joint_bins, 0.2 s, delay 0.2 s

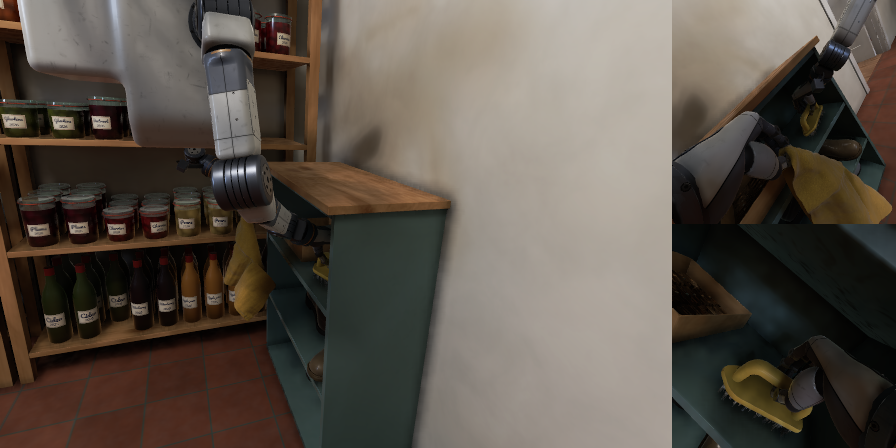R joints 0 27 -63 88 115 37 -81, 348 -30 609, 40 14 -90, 86 27 43, 19, tips 15 26 125, 21 61 126, 4 60 125, -12 59 121, -28 57 109. L joints -50 74 -43 122 73 40 -49, 154 167 710, 33 -24 -91, -73 55 -41, 0, tips 16 -42 123, 21 -56 125, 4 -55 124, -12 -51 122, -28 -53 109. Torso joints 520. Camera -22 -865 982, 39 88 -29, 92 -39 6

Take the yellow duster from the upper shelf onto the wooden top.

128 128 128 128 128 128 128 154 128 122 128 128 134 128 128 135 128 128 133 128 128 135 128 128 128 128 128 128 128 128 1 128 128 128 128 128 128 128 128 128 128 128 128 128 128 128 128
